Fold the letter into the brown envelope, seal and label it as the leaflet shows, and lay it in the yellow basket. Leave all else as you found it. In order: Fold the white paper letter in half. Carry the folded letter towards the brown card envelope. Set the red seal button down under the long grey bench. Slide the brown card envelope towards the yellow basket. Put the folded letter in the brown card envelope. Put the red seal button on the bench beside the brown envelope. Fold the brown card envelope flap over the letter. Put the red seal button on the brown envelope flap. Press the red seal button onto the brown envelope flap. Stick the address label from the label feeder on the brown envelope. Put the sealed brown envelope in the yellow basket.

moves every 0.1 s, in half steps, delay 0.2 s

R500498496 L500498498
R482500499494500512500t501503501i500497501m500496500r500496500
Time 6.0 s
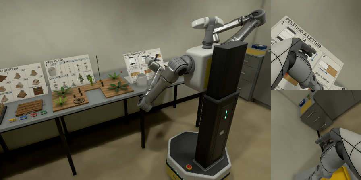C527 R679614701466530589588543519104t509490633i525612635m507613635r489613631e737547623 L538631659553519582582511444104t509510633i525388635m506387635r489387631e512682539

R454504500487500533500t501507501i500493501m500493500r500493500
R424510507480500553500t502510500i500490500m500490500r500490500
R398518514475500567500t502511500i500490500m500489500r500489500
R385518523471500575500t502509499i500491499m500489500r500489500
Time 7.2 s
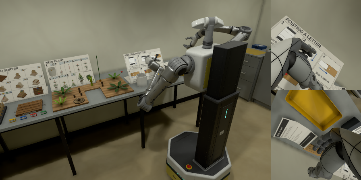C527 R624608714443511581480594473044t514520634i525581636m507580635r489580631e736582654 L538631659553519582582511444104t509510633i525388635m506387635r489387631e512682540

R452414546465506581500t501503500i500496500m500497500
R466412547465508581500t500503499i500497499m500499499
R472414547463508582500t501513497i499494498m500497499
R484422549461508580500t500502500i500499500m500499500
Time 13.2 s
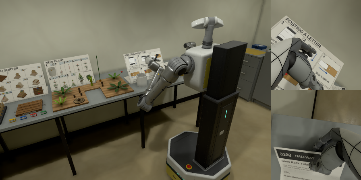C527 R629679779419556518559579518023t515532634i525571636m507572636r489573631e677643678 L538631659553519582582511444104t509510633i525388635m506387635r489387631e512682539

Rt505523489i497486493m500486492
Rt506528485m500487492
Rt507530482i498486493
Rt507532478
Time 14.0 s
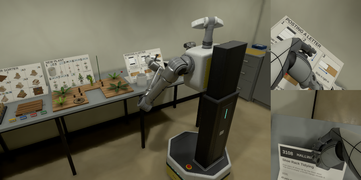C527 R629679779419556518559579518000t520555628i526565634m506563631r489573631e677644678 L538631659553519582582511444104t509510633i525388635m506387635r489387631e512682539

R498480496500500496500
R498460498500500492500
R498434498499500484500
R496416496497500474500e477440527
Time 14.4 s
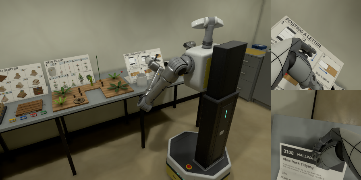C527 R629677779421558518561578517000t520557627i524567635m504563631r488573631e677643678 L538631659553519582582511444104t509510633i525388635m506387635r489387631e512682539

R496408496495500468500e465426531
R496404498495500468500e457420530
R496404498497500478500
R500408498498500490500
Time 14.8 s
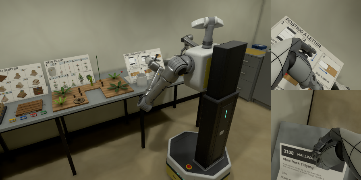C527 R629661779433572517574565516000t520557627i524567635m504563631r488573631e673633683 L538631659553519582582511444104t509510633i525388635m506387635r489387631e512682539

R500422496
R500436496
R498462496
hold
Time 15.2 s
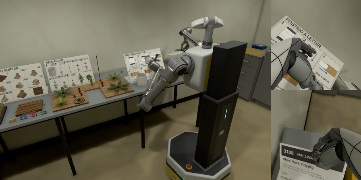C527 R629644779438577516578560515000t520557627i524567635m504563631r488573631e668620687 L538631659553519582582511444104t509510633i525388635m506387635r489387631e512682539

hold
hold
hold
hold
hold
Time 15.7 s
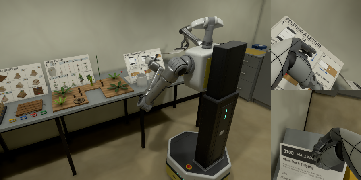C527 R629641779438577516578560515000t520557627i524567635m504563631r488573631e667617687 L538631659553519582582511444104t509510633i525388635m506387635r489387631e512682539

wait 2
R500496494 L500496498
R500490494e498490500 L500490496e500492500
R500480496e496480500 L500482496e500482500
R502470496e494470500 L500472496e500472500
R500462496e494462500 L500464498e500464500
R500454496e494454500 L500456498e500458502
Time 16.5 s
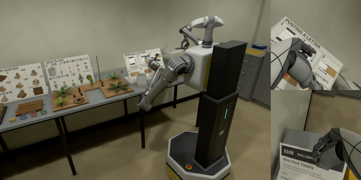C527 R629639778438577516578560515000t520557627i524567635m504563631r488573631e668616687 L538629659553519582582511444104t509510633i525388635m506387635r489387631e512680539

R500448496e492450502 L500450498e498454504
R500442496e490446502 L500444496e494452508
R500446498e490450502 L498448496e496454506
R500454496e492454500 L498456496e498458502
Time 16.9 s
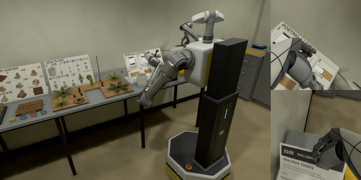C527 R629630778438577516578560515000t520557627i524567635m504563631r488573631e668607687 L538620659553519582582511444104t509510633i525388635m506387635r489387631e512672540

R498456496e494456500 L500458498e500458500
R500456496e494454500 L500456498e500456502
R500454496e494454500 L500454498e500456502
R500452496e492452500 L500454496e498456502
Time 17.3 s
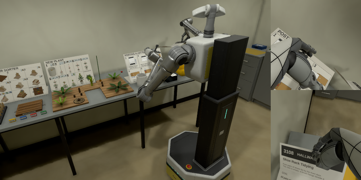C527 R629620778438577516578560515000t520557627i524567635m504563631r488573631e668597687 L538610659553519582582511444104t509510633i525388635m506387635r489387631e511662540

R500454496e492454500 L500458496e498458500
R500458496e492456500 L500460496e500460500
R500460496e494458500 L500460498e502460500
R500456496e492454500 L500456498e500456502
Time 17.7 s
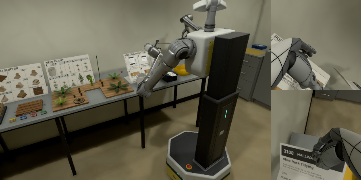C527 R629611778438577516578560515000t520557627i524567635m504563631r488573631e668588687 L538601659553519582582511444104t509510633i525388635m506387635r489387631e511653540

R500452496e492452500 L500454496e498454502
R500454496e492454500 L500456496e498456500
R500454496e492454500 L498456496e500458502
R498456496e492456500 L498458496e500458502
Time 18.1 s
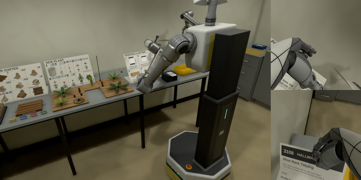C527 R629602779438577516578560515000t520557627i524567635m504563631r488573631e668579687 L538592659553519582582511444104t509510633i525388635m506387635r489387631e511644540

R498456496e492456500 L500458498e500458502
R500456496e494454500 L500456498e500458502
R500456496e494454500 L500456496e500458502
R500456494e492456500 L500456496e498458502
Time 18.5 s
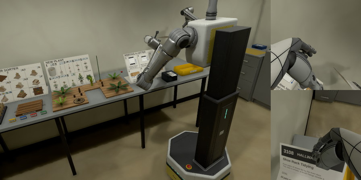C527 R629593779438577516578560515000t520557627i524567635m504563631r488573631e668570687 L538583659553519582582511444104t509510633i525388635m506387635r489387631e511635540

R500454494e492456500 L500456496e498458502
R500456496e492454500 L500456496e500458502
R500458496e492456500 L500460496e500458500
R500456496e492454500 L500458498e498458500
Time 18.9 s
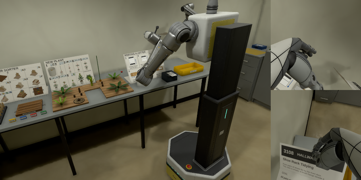C527 R629585778438577516578560515000t520557627i524567635m504563631r488573631e668561687 L538575659553519582582511444104t509510633i525388635m506387635r489387631e511626540

R500458496e492456500 L500460498e500458500
R500464496e494460500 L500464496e504460496
R500474494e494468500 L500474496e504470494
R500482494e494480500 L500484496e502482498
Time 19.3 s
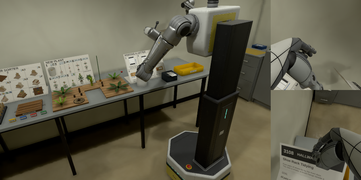C527 R629575779438577516578560515000t520557627i524567635m504563631r488573631e668552687 L538566659553519582582511444104t509510633i525388635m506387635r489387631e511617540

hold
hold
hold
hold
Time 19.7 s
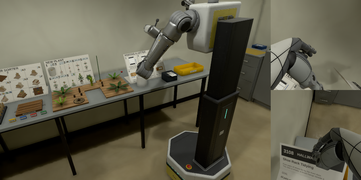C527 R629572778438577516578560515000t520557627i524567635m504563631r488573631e668549687 L538562659553519582582511444104t509510633i525388635m506387635r489387631e512613539

hold
B500500499
B500500491
B500500478
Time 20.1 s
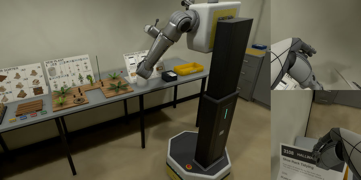C527 R629572779438577516578560515000t520557627i524567635m504563631r488573631e668549687 L538562659553519582582511444104t509510633i525388635m506387635r489387631e512613539

B500500463
B500500450
B500500439
B500500432
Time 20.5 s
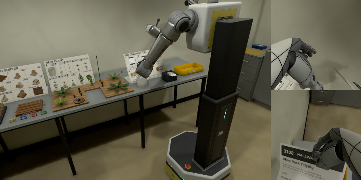C527 R643572778439577520579560510000t520557627i524567635m504563631r488573631e677549684 L544562664558519579579511439104t509510633i525388635m506387635r489387631e512613546

B500500427
B500500427
B500500428
B500500435
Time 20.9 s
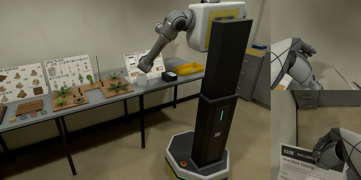C527 R689572770444577531580560494000t520557627i524567635m504563631r488573631e704549672 L571562678572519566565511425104t509510633i525388635m506387635r489387631e515613568

B500500444
B500500455
B500500469
B500500485
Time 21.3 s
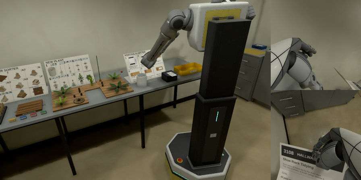C527 R732572754451577541577561479000t520557627i524567635m504563631r488573631e727549655 L598562686584519551550511414104t509510633i525388635m506387635r489387631e522613590

hold
hold
hold
hold
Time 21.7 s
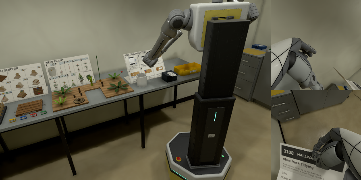C527 R744572747453577544576560475000t520557627i524567635m504563631r488573631e734549649 L606562688587519546545511411104t509510633i525388635m506387635r489387631e525613596

hold
E504500
E524502
E555506
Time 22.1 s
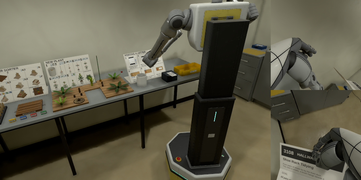C527 R744572747453577544576560475000t520557627i524567635m504563631r488573631e734549649 L606562688587519546545511411104t509510633i525388635m506387635r489387631e525613596

E587509
E606511
E605510
E584508
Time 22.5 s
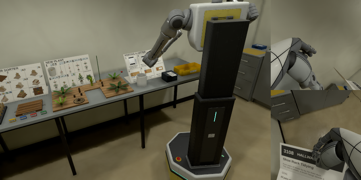C527 R744572748453577544576560475000t520557627i524567635m504563631r488573631e734549649 L606562688587519546545511411104t509510633i525388635m506387635r489387631e525613596

E551505
hold
hold
hold
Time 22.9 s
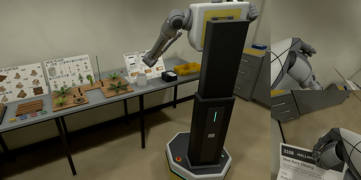C527 R744572748453577544576560475000t520557627i524567635m504563631r488573631e734549649 L606562688587519546545511411104t509510633i525388635m506387635r489387631e525613596

hold
hold
hold
R473502481508492496500 L480518495492506502500t500498501i500502501m500502500r500502500
R444510465516484495500 L460542494484512505500t501494501i500506501m500506500r500506500
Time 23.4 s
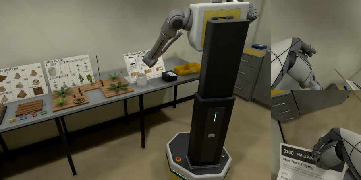C527 R744572748453577544576560475000t520557627i524567635m504563631r488573631e734549649 L606562688587519546545511411104t509510633i525388635m506387635r489387631e525613596

R420518450526472497500 L442560493478518509500t501491501i500509501m500509500r500509500
R405522443534462500500 L432572491473522511500t502490500i500508499m500511500r500511500e377418470
R399530441540458504500 L428578492471524511500t502490500i500503498m500511500r500511500
R399532443542456506500 L428582494469526510500t502491500m500511500r500511500
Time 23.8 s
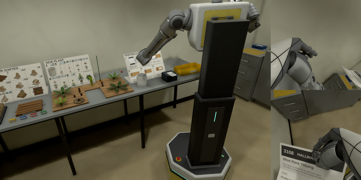C527 R732575740449572548580560495000t520557627i524567635m504563631r488573631e739562641 L598573687590528534535502406090t510502634i525398638m506395635r489394631e512607591

R401536443544456506500e512596415 L432582495469526512500t502491500i500503499m500511500r500511500
R401538445544458504500e502590414 L436582493469524512500t502490500i500507500m500511500r500511500
R401536443544462500500e490586419 L448580491471522513500t502490500i500510500m500511500r500511500
R399536441542466498500e482580423 L466576492475518511500t502490500i500510500m500511500r500511500
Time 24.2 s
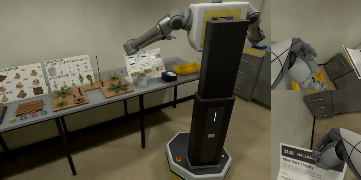C527 R710581729433556549574556537000t520557627i524567635m504563631r488573631e744584623 L584591685591540510518483403069t512491634i525402635m506409635r489408631e489584586

R399534441540470494500 L494556492486512507500t502491500i500510500m500507500r500506500
R401530439539472490500 L516532491494506504500t501492500i500511500m500505500r500505500
R401526435537476486500 L518514493t500498500i500511500m500504500r500504500
R399522431535480484500 L508504494t500498500i500505500
